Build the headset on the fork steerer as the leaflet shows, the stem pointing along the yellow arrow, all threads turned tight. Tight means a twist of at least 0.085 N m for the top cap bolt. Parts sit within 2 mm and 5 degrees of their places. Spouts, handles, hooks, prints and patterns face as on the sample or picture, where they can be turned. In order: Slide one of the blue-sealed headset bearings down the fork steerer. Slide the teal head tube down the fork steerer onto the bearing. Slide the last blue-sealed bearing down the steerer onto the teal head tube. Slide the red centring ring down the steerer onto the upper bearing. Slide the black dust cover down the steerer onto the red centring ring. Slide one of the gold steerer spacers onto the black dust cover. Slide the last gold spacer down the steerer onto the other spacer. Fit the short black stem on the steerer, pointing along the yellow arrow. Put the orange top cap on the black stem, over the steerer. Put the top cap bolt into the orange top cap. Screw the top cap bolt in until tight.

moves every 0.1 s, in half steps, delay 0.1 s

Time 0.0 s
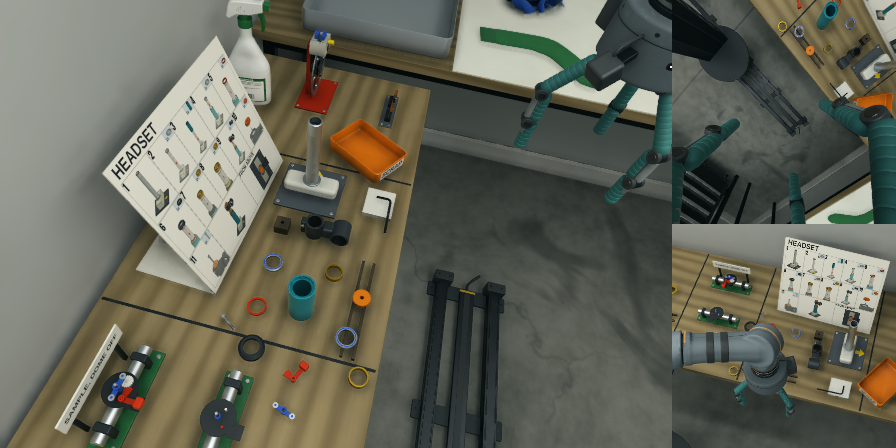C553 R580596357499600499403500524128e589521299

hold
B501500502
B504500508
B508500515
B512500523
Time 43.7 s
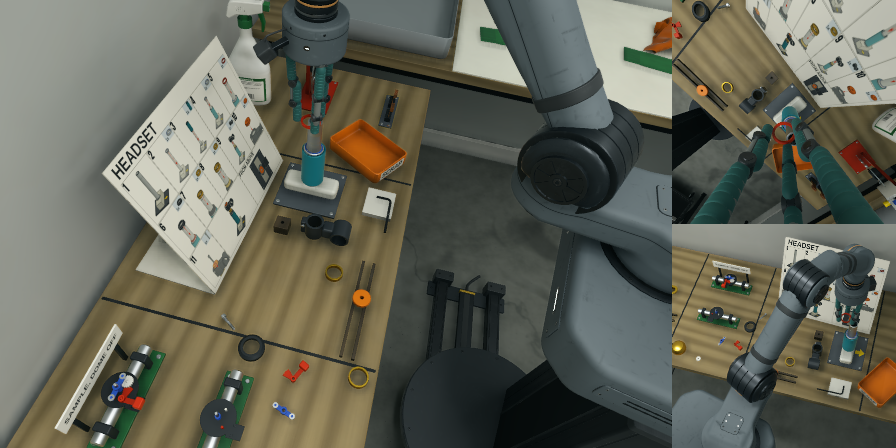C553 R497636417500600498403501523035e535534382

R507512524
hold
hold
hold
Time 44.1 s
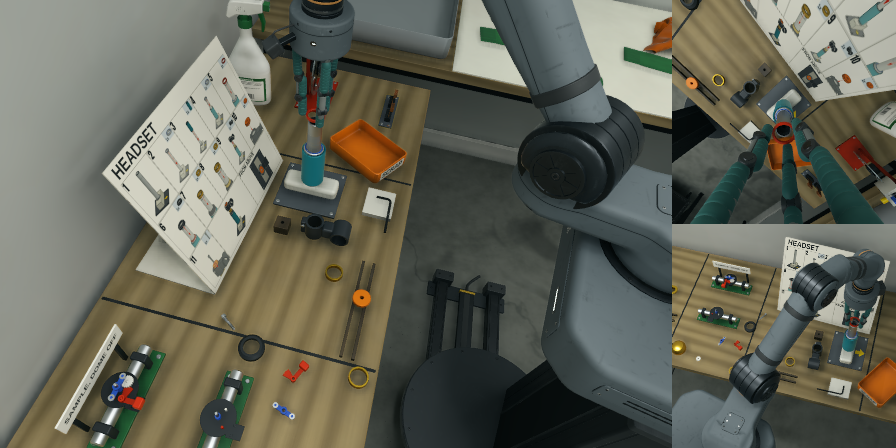C553 R498638420500600499403500523035e535535385

R500510500
R500520500
R500524500
R499522498
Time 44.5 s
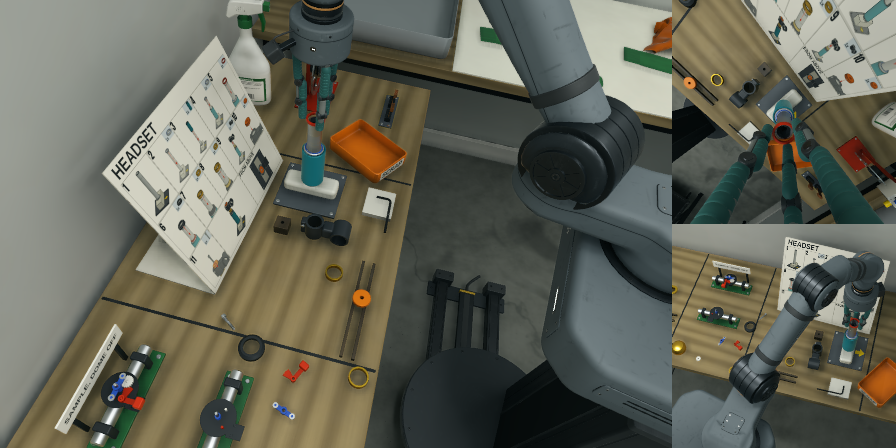C553 R498641421500600499403501523035e534537385

R499522498
R500526500
R498538501
R498550501
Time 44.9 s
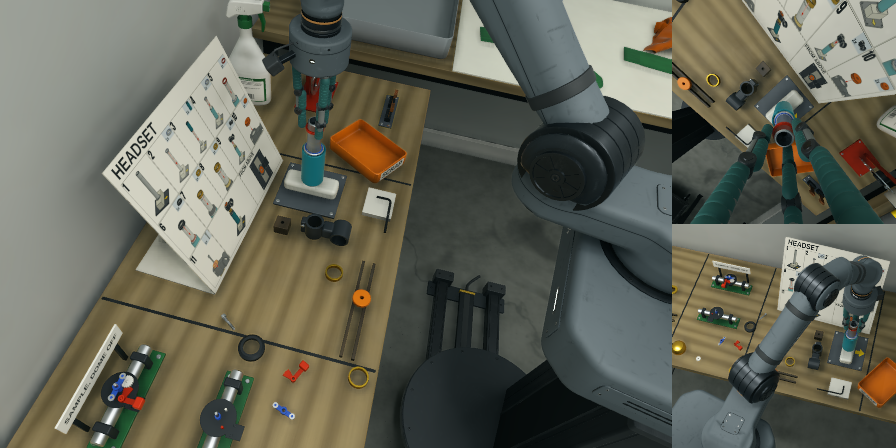C553 R498648420500600499403501523035e532540387

R500550500
R500542500
R500528500
R500518500
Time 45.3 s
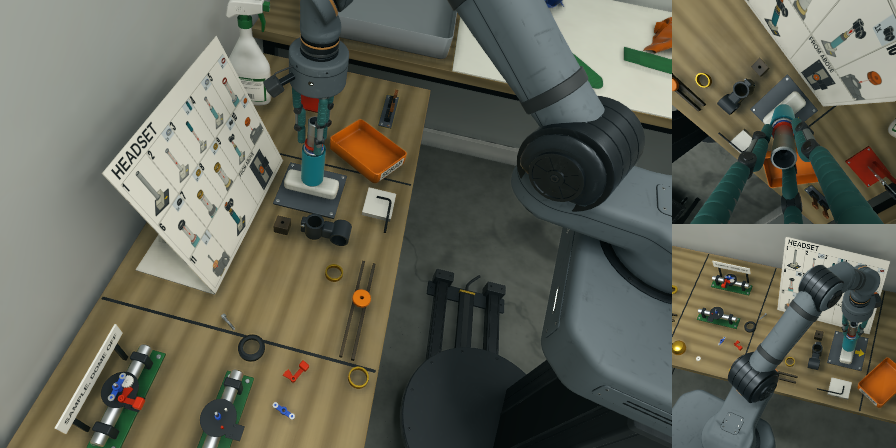C553 R498656420500600499403501523035e530544389

hold
hold
R500502500500500500511
hold
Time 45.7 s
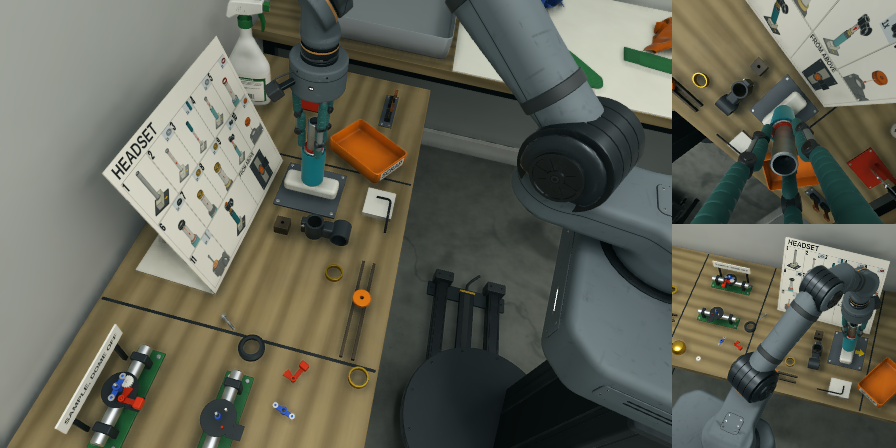C553 R498658420500600499403501523036e529545389

hold
hold
hold
hold
R498482501500500500512
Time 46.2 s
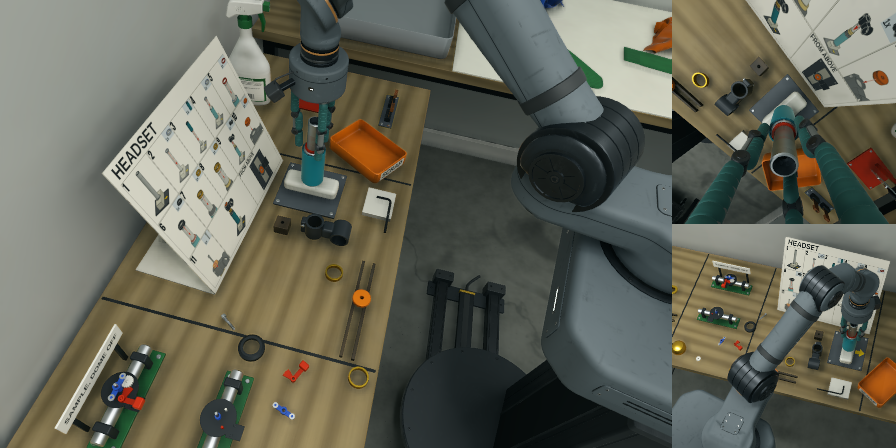C553 R498658420500600499403501523046e529545389

R498462501
R500436500
R501414497
R498412487500498500500
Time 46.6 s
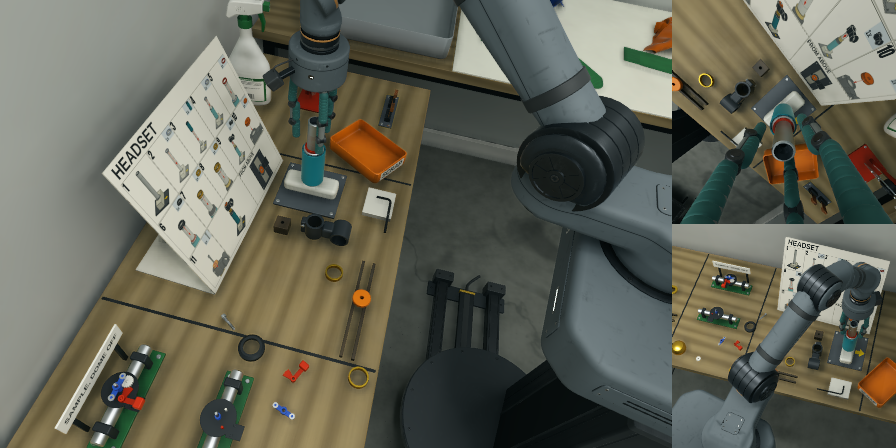C553 R498650421500600500403500523059e531541387

R495426472499496498500
R486454441499492498500
R478482416499488498500
R475504401499486498500
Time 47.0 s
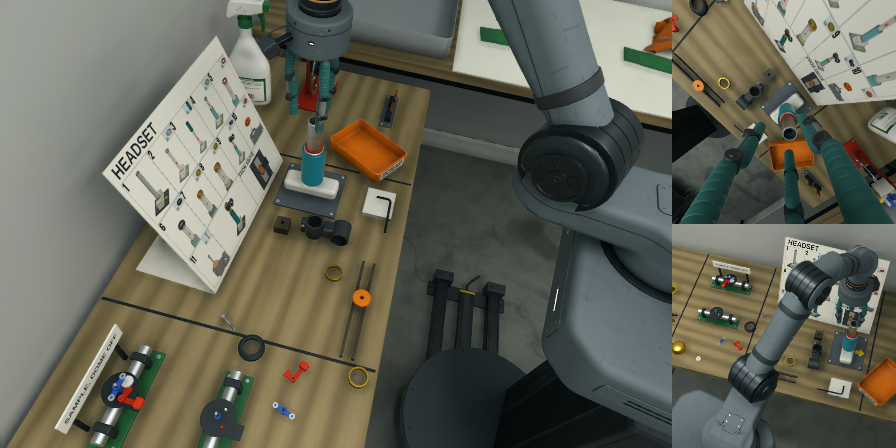C553 R496634411500600499402500518058e534531376

R475518398500488500500
R476530402500488500500
R478534406499486498500
R478540406499486498500
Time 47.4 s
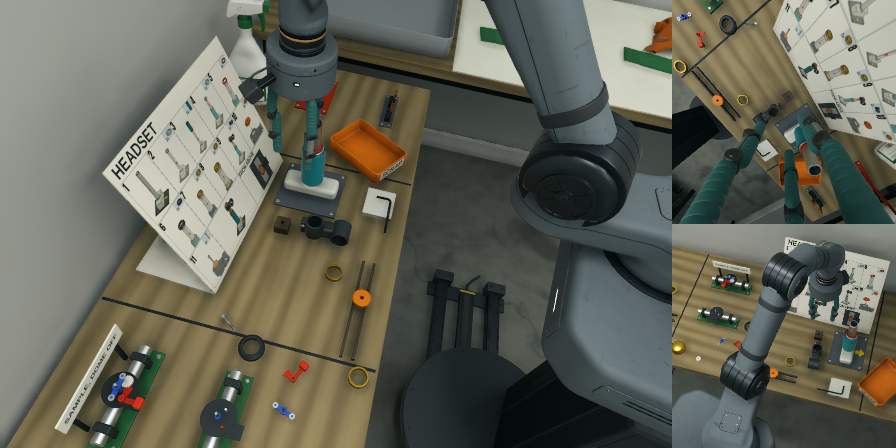C553 R490638390501600500400501508058e529530363

R477542407500486500500
R477544407500486500500
R478546408498486501500
R477550411498488501500
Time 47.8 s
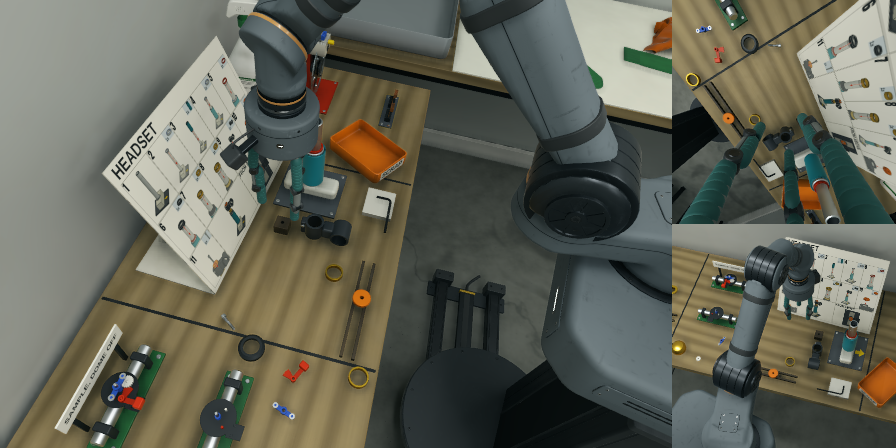C553 R485648369501600500400501498058e522533352

R478552413500486500500
R478556413500486500500
R480558414498486501500
R479560417499486503500
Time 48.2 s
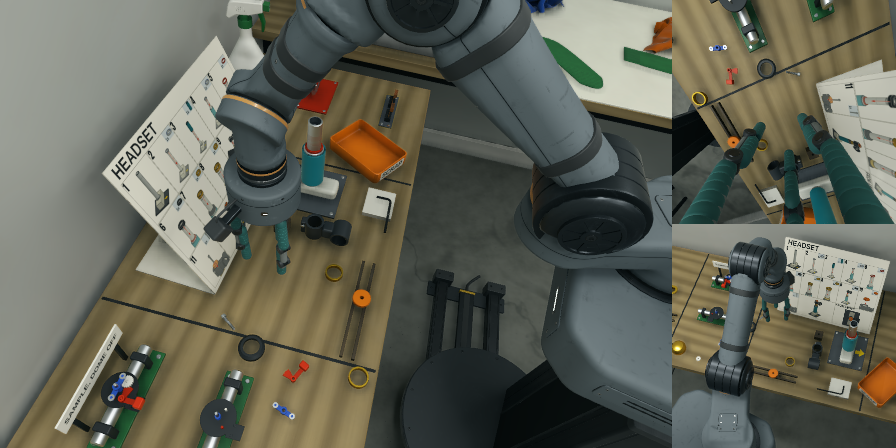C553 R481658352502600500401502489058e515538343

R479562420499488503500
R481568423500488500500
R483570434500488500500
R489564452498490501500
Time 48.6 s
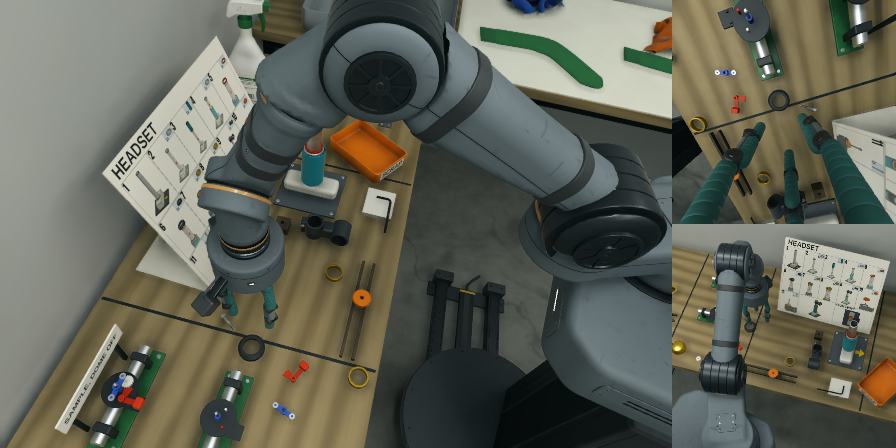C553 R476675333502600500403502478058e505552329

R493550473
R496526491
R499506498499500503500
hold
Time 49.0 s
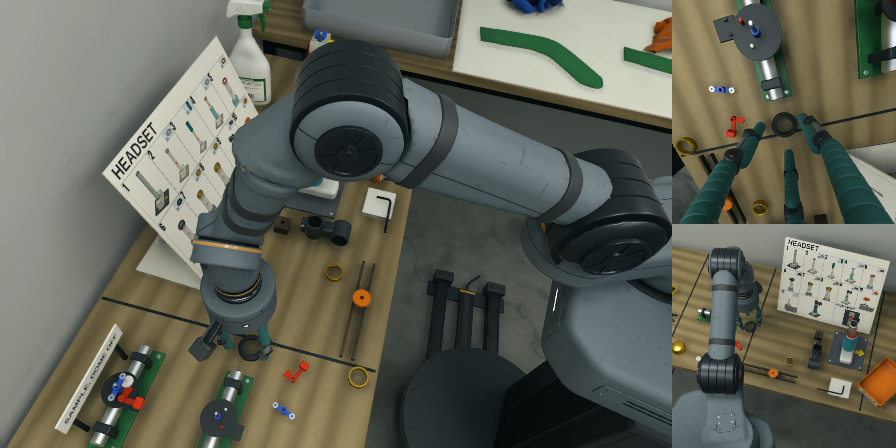C553 R474684327502600500403502475058e503558327

hold
R501516502
R501530502
R500532500
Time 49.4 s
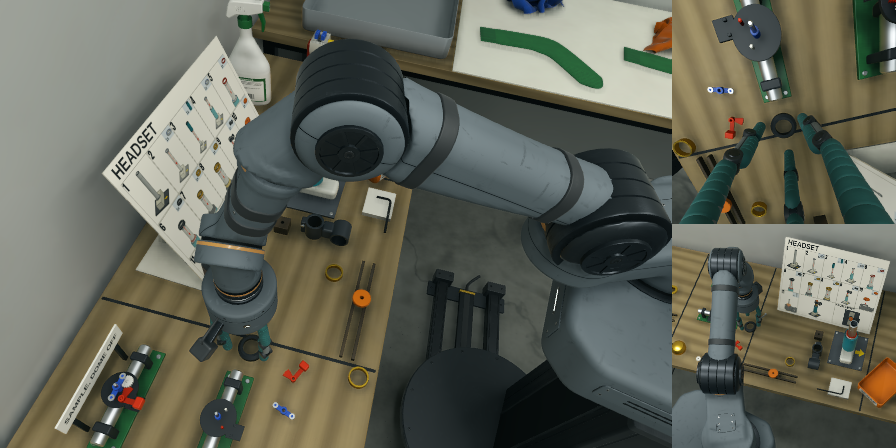C553 R475686327501600500403501475058e502561327

R500526500
R500522500
R500516500
R498508501
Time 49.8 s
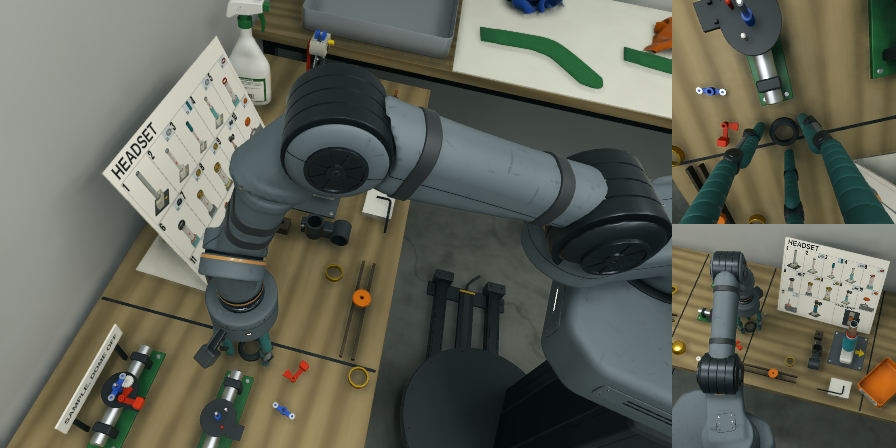C553 R475691327501600500403501475058e500565327

hold
hold
R500500500500500500471
hold
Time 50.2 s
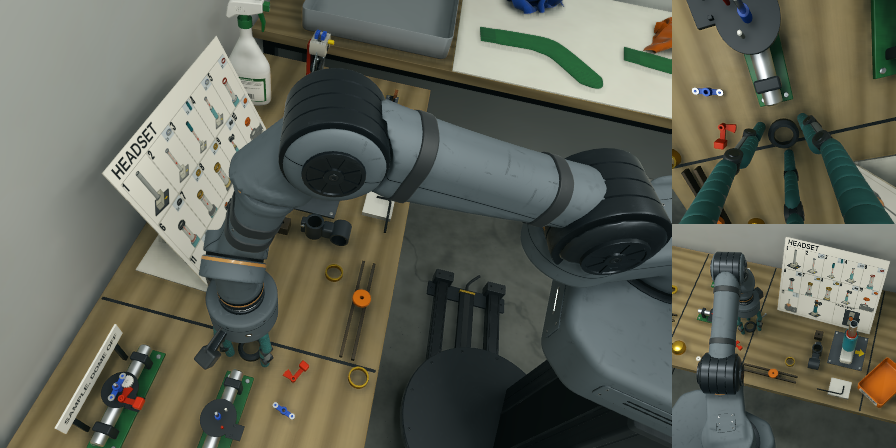C553 R475692327501600500403501475058e500565327

hold
hold
hold
hold
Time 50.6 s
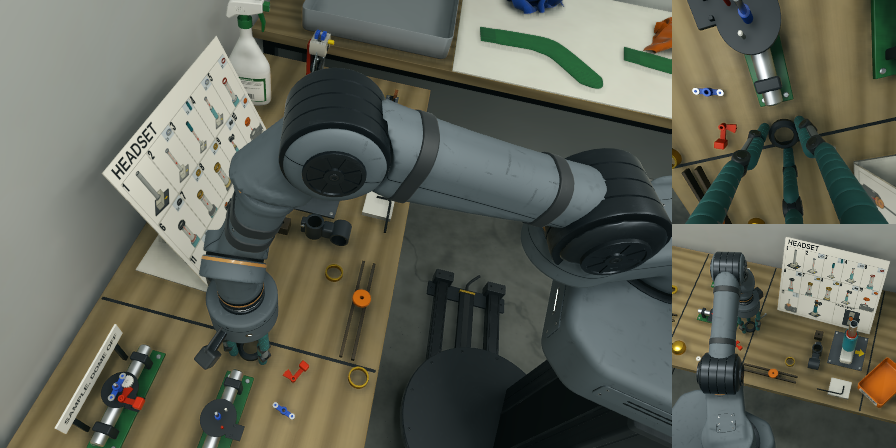C553 R475692327501600500403501475046e500565327

hold
hold
R500494500
R500480500
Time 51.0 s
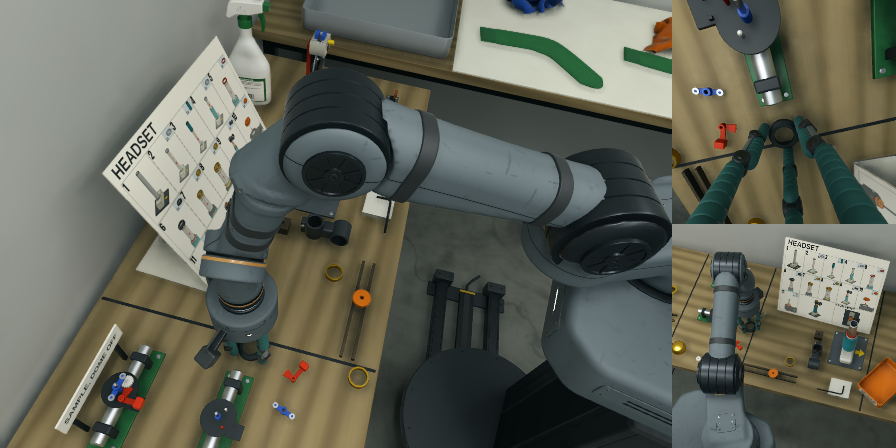C553 R475691328501600500403501475045e501564327

R502462510
R509442530
R513432550
R514430563
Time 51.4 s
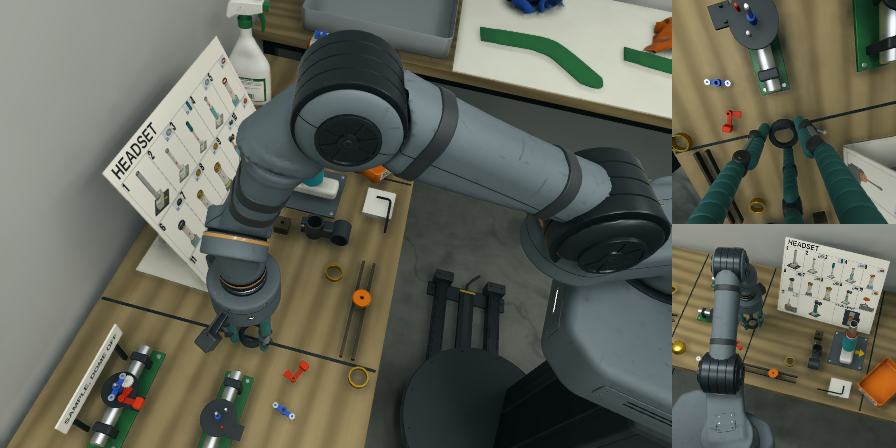C553 R476680333500600500403500475045e504554331

R517430571
R518434572
R520438574
R520438578
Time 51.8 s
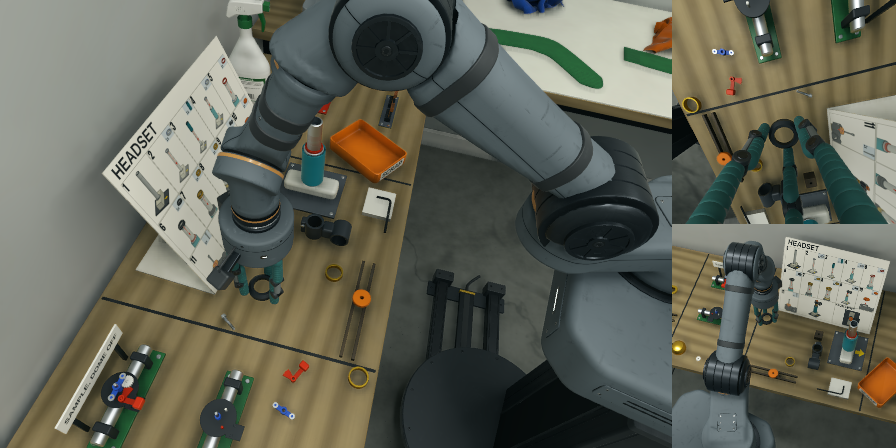C553 R480665349500600500403500474045e512542343

R519440580
R520444581
R520446581
R520448581
